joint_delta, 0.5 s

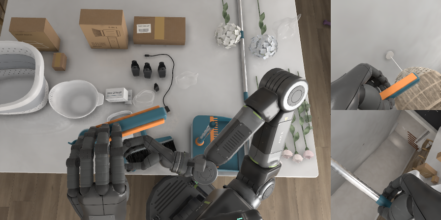R joints -33 143 80 141 -146 64 19, 330 35 1452, 36 93 7, 93 -37 9, 12, tips 16 32 124, 21 60 125, 5 58 125, -13 57 121, -28 57 109. L joints 130 28 -48 95 49 -48 53, 309 9 1769, 74 -67 -5, 2 11 -99, 21, tips 15 -27 124, 20 -63 125, 4 -63 125, -12 -64 121, -27 -61 109. Torso joints 376. Camera 202 10 2171, 19 -20 -96, -70 -72 1

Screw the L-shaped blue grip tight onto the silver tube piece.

R500501500499500500500488t502532486i500481492m500492496r500497499l500500500 L421523557444819679276485t500480494i500512496m499504499r500501500l499500500
